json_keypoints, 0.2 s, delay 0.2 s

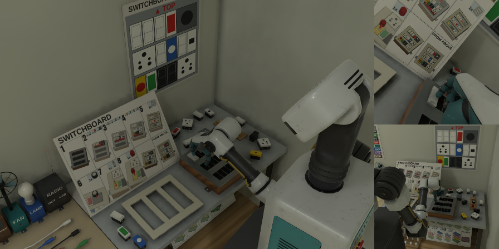R 507 -283 72, 3 0 -100, 99 -12 3, 36, tips 15 12 124, 15 82 125, 6 44 74, -10 40 66, -21 39 59. Base. Camera -114 526 1051, 50 -60 -63, -76 -65 0
{"arm": {"points": [503.8, -283.7, 191.8, 479.3, -279.9, 71.2, 534.7, -286.8, 72.6], "thumb": [14.8, 11.8, 124.3], "index": [14.6, 81.5, 124.8], "middle": [6.2, 43.7, 74.0], "ring": [-10.2, 40.0, 65.9], "little": [-21.3, 39.1, 59.2]}, "base": [0.0, 0.0, 0.000]}

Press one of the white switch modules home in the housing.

{"arm": {"points": [509.3, -304.0, 209.0, 481.8, -304.1, 88.9, 536.6, -311.0, 89.1], "thumb": [14.6, 11.9, 124.4], "index": [15.3, 79.9, 125.1], "middle": [6.2, 43.7, 73.6], "ring": [-10.2, 40.0, 66.1], "little": [-21.1, 39.2, 58.5]}, "base": [0.1, 0.0, 0.000]}
